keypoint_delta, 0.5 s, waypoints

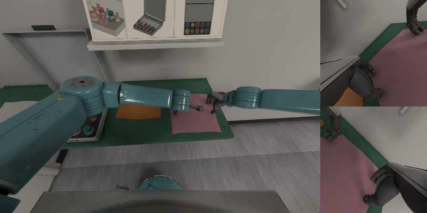R 276 472 340, 0 100 0, -4 0 100, 47, tips 15 16 124, 21 78 125, 4 78 125. L 76 472 332, 0 100 0, 4 0 -100, 47, tips 15 -16 124, 21 -78 126, 4 -78 125. Base. Camera 490, 0 81 59, 100 0 0

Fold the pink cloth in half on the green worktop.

R499504500500501496500501505t500500500i500500500m500500500 L500504500500499505500499496t500500500i500500500m500500500 B500500500
